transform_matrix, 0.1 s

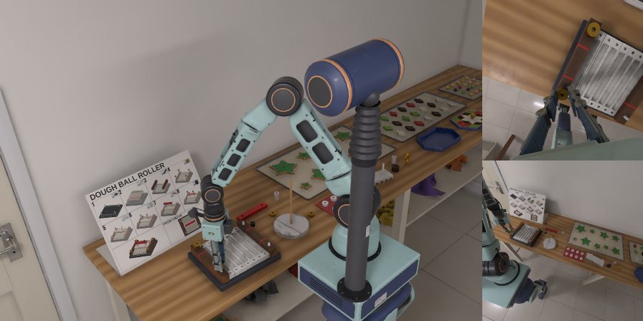R 357 255 102, 1 0 -100, 59 -81 1, 25. Base. Camera -659 923 1210, 68 -52 -52, -64 -77 -6
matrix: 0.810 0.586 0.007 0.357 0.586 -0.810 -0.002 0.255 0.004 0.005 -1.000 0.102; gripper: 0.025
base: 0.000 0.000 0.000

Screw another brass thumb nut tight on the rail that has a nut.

matrix: 0.810 0.587 0.011 0.357 0.587 -0.810 0.004 0.255 0.011 0.003 -1.000 0.099; gripper: 0.013
